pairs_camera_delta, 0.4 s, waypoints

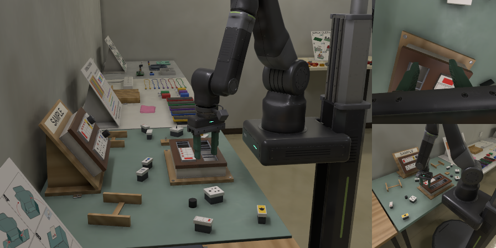R 62 89 1258, 0 95 30, -83 17 -53, 53. Base. Camera 544, -1 -96 -29

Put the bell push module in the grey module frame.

position x=+59 y=+32 z=-105 rotation rx=-0.6 ry=-23.7 rz=-7.9 | base forward=+0 left=+0 turn_left=+0.0
